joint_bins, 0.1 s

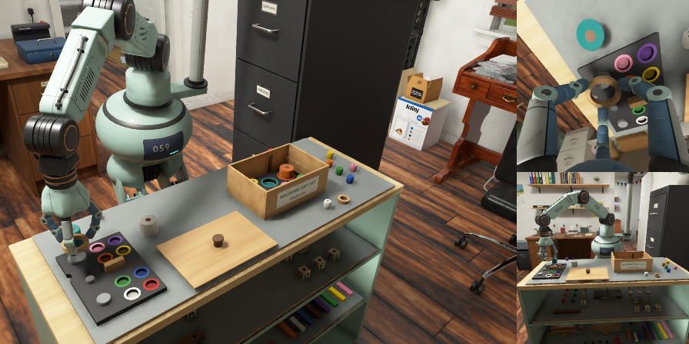R joints 40 50 66 7 57 -83, 471 -407 878, 0 0 -100, 77 64 1, 49, tips 0 -32 146, 29 16 146, -29 17 146. Torso joints 267. Base. Camera 1260 -538 1506, -67 53 -52, 59 81 6

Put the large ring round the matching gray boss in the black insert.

128 129 127 128 128 128 63 128 128 128 128 128 128 128 128 128 128 128 128 128
